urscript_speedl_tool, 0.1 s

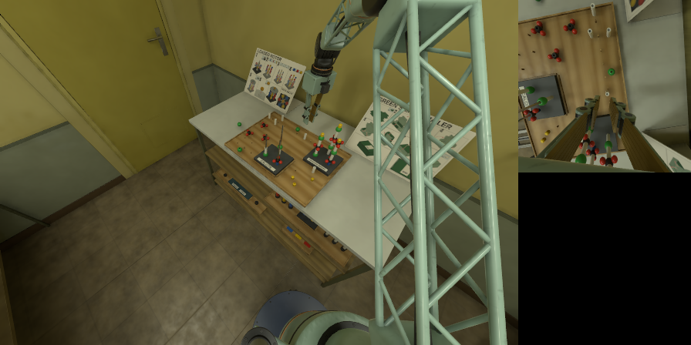R 267 623 827, 0 100 -2, 89 1 46, 26. Base. Camera 784, 0 80 60, 100 0 0

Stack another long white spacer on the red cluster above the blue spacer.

speedl(in_tool([0.004, 0.016, 0.165, 0.00, 0.00, 0.00]), a=5)
rq_move(218)
set_base([0.000, 0.000, 0.00])
